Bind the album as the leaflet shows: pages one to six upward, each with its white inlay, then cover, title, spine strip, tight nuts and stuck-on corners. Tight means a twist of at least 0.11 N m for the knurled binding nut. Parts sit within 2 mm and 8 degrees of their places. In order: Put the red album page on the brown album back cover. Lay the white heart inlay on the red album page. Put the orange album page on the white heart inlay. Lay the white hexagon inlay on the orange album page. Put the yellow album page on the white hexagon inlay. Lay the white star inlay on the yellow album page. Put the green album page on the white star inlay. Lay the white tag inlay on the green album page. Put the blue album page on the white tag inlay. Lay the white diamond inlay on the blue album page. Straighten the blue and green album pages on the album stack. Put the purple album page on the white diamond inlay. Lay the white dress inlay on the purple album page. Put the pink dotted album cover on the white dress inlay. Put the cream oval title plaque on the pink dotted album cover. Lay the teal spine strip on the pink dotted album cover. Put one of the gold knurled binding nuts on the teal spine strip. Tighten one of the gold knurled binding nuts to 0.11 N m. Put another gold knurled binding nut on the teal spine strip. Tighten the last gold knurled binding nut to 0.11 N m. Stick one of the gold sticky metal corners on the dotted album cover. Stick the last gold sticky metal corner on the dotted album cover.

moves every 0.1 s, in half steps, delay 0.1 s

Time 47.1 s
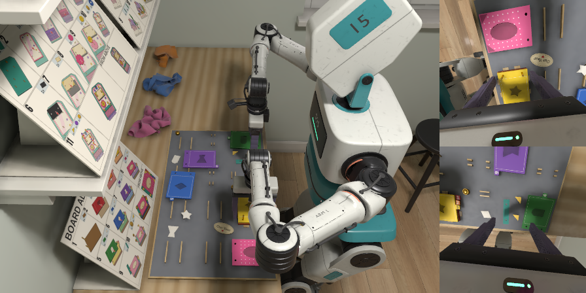C545 R535748502501600502506498600097e549677574 L529754425500600500400500502097e532675351

R529510577508500499500e564500548 L459462503499512504460
R524510563507500497500 L418478506500524507460
R516510543506500499500 L389488505499532509500e490494518
R510508527 L372494505498536510463e486496524
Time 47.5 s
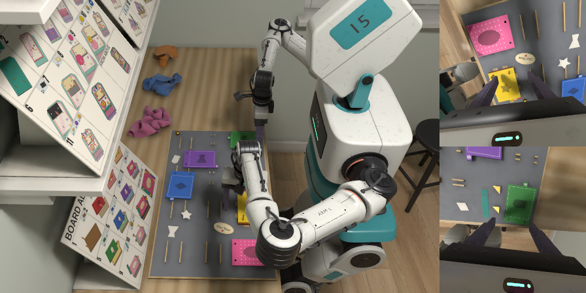C545 R541750516501600507506493600097e561678583 L513748426496600500402496518061e531672353

R507504515503500500500 L366500506499538512500e482504529
R503502507 L369508506498538513500e480512532
R499500502 L384514504496532512500e480510535
L409516504498526510500
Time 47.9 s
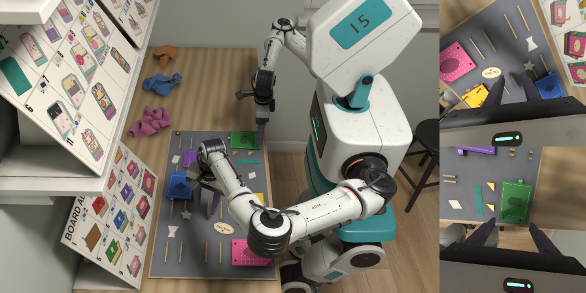C545 R541751518501600508506492600097e563679584 L488749427490599500410491542046e528673358

L436514504499518509500
L459510503498512506500
R500500500 L477506501
L490504500
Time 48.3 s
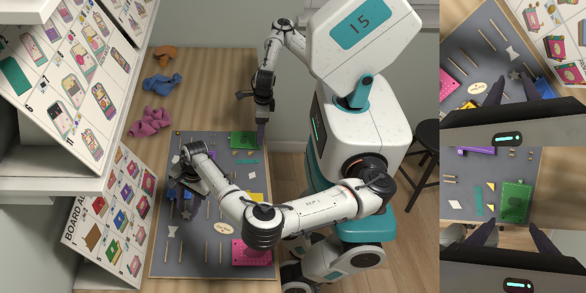C545 R541751518502600508506492599097e563679584 L476752428486599500416488553046e525676364

hold
L500500500
hold
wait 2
R500502497502500501500 L496524499500502497500
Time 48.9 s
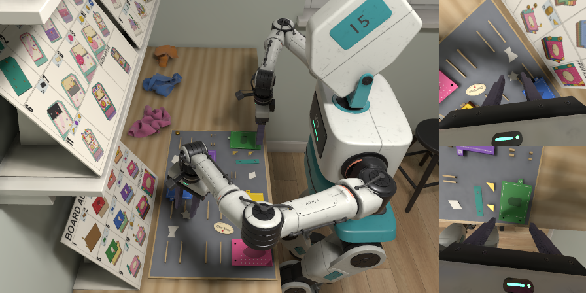C545 R541751518502600508506492599097e563679584 L475752428485599500416488553046e525676364

R502508494506500502500 L492546497499504494500
R502526497 L492546497
R502542501 L494532501501500498500
R499540504502500501500 L499518502
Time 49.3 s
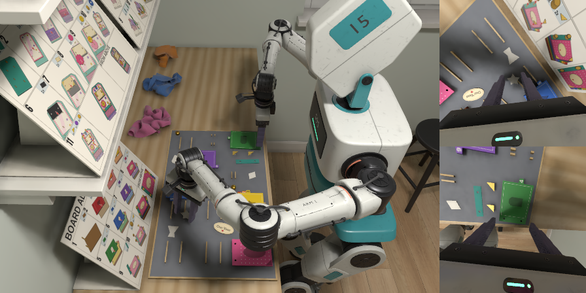C545 R541753517501599511506489599097e560679582 L474759427488599500417490554046e524680366

R499532504 L500510500
R499520502 L498506499
R500510500
R500504500
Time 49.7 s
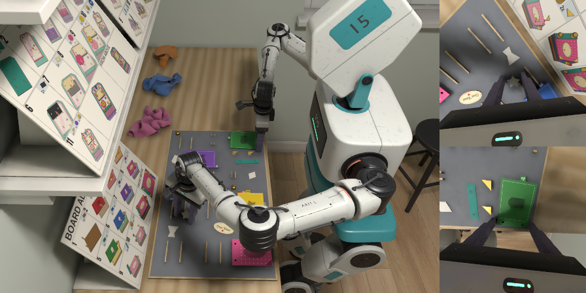C545 R541761518500599512506488599097e559683582 L474762427488599500416490554046e524681366

R500502500500500500492 L500500500500500500493
hold
hold
hold
hold
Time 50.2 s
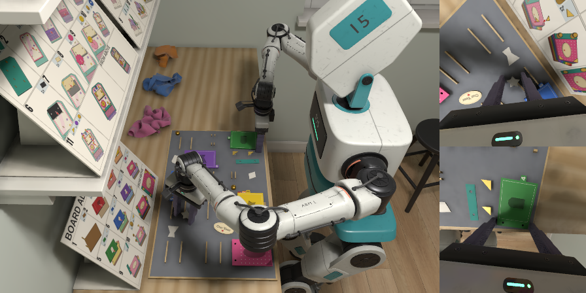C545 R541761518500599512506488599089e559683582 L474762427488599500417490554039e524681366

hold
R500500500500500500488 L500500500500500500493
hold
hold
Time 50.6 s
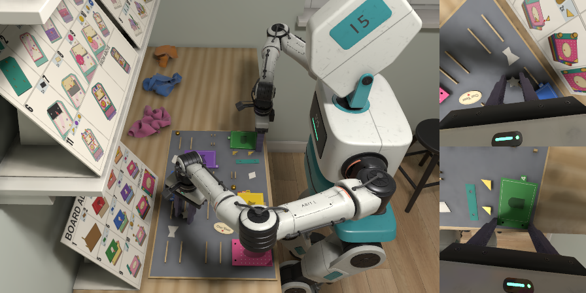C545 R541761518500599512506488599087e559683582 L474762427488599500417490554036e524681366

hold
L503480500500500500493
L506464499500500497504e502478497
L510472500500500490500e496484509
L514492505498500482500e495498518
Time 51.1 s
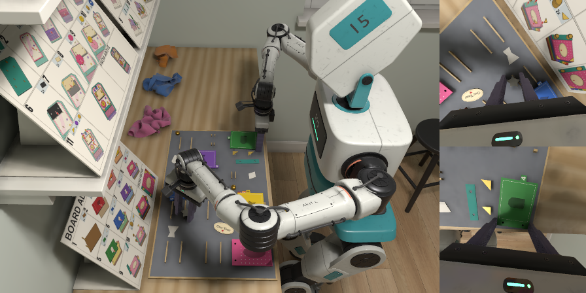C545 R542761518501599512506488599087e559682582 L474757427490599500416491554036e524679367

L512502504500500483500e492502521
L506504502500500490500e496502512
L503516500
L502530501
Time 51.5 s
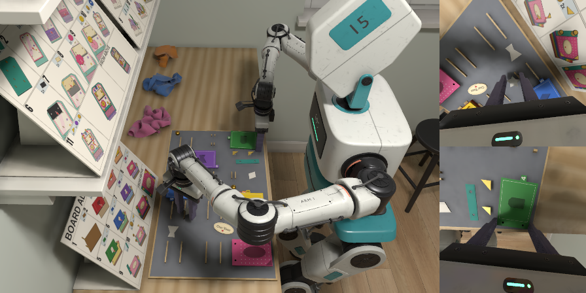C545 R541761518500599512506488599087e560683582 L476757428500600500416500554036e523679369

L500524500
L500510500
hold
hold
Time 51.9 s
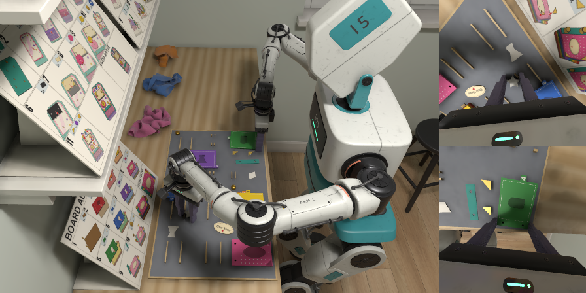C545 R541761518500599512506488599087e559683582 L476761428500600500416500554036e523681370

L500506500
L500508500
L500510500
L500510500500500500512
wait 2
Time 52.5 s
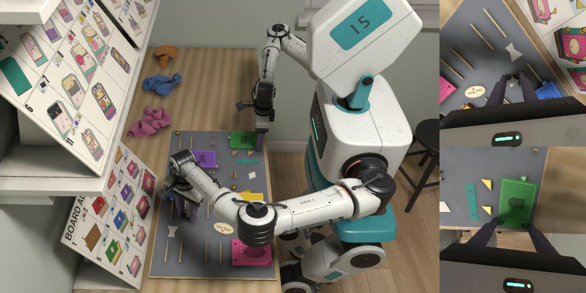C545 R542761518500599512506488599087e559683582 L476761428499600501416499554036e523681369

hold
hold
hold
hold
L497500500
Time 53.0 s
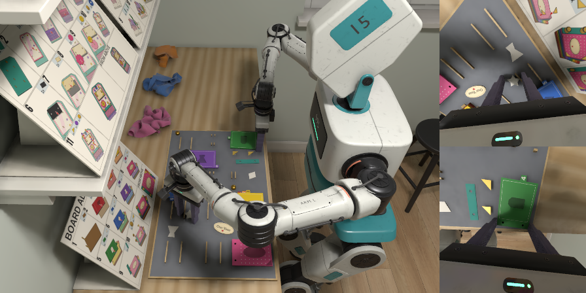C545 R542761518500599512506488599087e559683582 L477761428499600500416499554047e523681369

L497486500
L499468502
L500456500
L500464500
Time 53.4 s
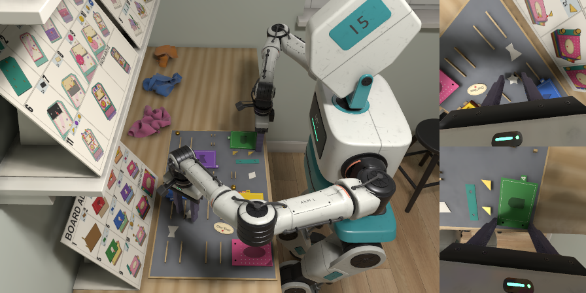C545 R541761518500599512506488599087e559683582 L476755428499600500416499554048e523679369

L500480500
L500490500
hold
hold
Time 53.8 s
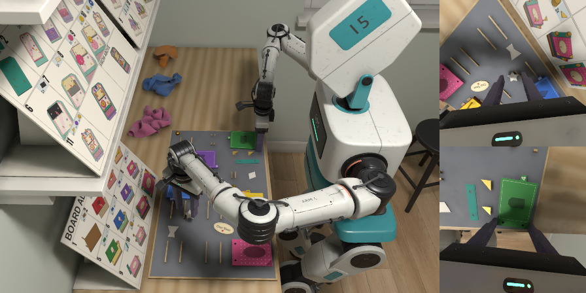C545 R541761518501599512506488599087e559683582 L476753428500600500416500554048e523678369

hold
L500500500
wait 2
L502500504500504500500
L506506509500506500500
L506526509500506500500
L504542505
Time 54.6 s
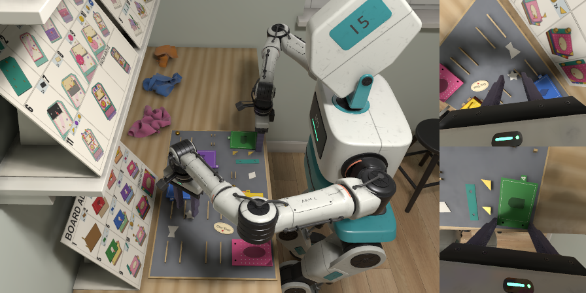C545 R541761518501599512506488599087e560683582 L477755429500600500418500557048e523679370

L502542501e497516505
L500532500e497510505
L499520502500500500500e499506504
L500512500
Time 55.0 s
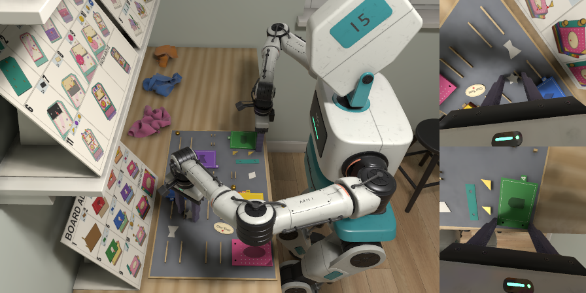C545 R542761518501599512506488599087e559683582 L477761429500600500418500557048e522681370

L500512500
L500512500498500499491
hold
hold
hold
